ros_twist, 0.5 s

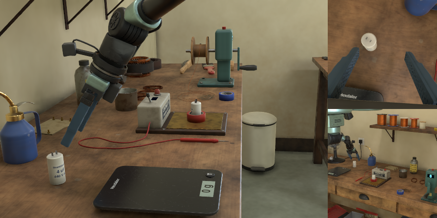R 535 169 98, 51 5 -86, 9 -100 0, 80. Camera 202 898 371, 19 -94 -28, -98 -18 -4

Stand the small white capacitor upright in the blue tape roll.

twist: {linear: {x: 0.028, y: 0.048, z: -0.004}, angular: {x: 0.00, y: -0.02, z: 0.02}}
gripper: {position: 0.080}
